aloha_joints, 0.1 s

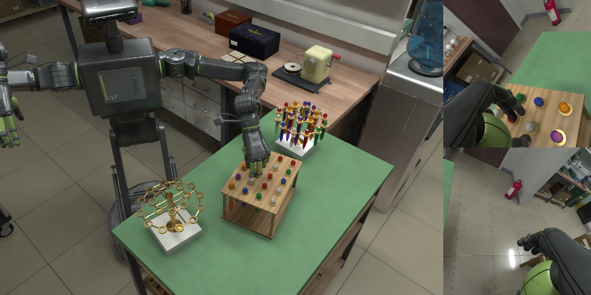R joints 127 68 -81 114 -86 98 -134, 398 -297 413, -1 0 -100, 100 0 -1, 96, tips 15 -12 123, 21 106 124, 4 106 125, -13 107 122, -28 104 102. L joints 79 68 -67 98 67 -72 35, 541 380 211, 0 0 -100, -100 -9 0, 27, tips 15 -25 124, 24 -68 126, 6 -68 125, -10 -40 66, -21 -39 60. Torso joints 463. Base. Camera 1297 84 1067, -71 18 -68, 25 97 0
[1.380, 1.191, -1.178, 1.713, 1.171, -1.252, 0.608, 0.28, 0.015, -0.025, 0.124, 0.024, -0.068, 0.126, 0.006, -0.068, 0.125, -0.010, -0.040, 0.066, -0.021, -0.039, 0.060, 2.217, 1.194, -1.414, 1.990, -1.499, 1.717, -2.337, 1.00, 0.015, -0.012, 0.123, 0.021, 0.106, 0.124, 0.004, 0.106, 0.125, -0.013, 0.107, 0.122, -0.028, 0.104, 0.102, 0.463, 0.000, 0.000, 0.000]

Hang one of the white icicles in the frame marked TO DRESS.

[1.373, 1.193, -1.179, 1.714, 1.168, -1.244, 0.611, 0.29, 0.015, -0.025, 0.124, 0.024, -0.067, 0.125, 0.006, -0.067, 0.125, -0.010, -0.040, 0.066, -0.021, -0.039, 0.060, 2.217, 1.194, -1.414, 1.990, -1.500, 1.717, -2.336, 1.00, 0.015, -0.012, 0.123, 0.021, 0.106, 0.124, 0.004, 0.106, 0.125, -0.013, 0.107, 0.122, -0.028, 0.104, 0.102, 0.463, 0.000, 0.000, 0.000]
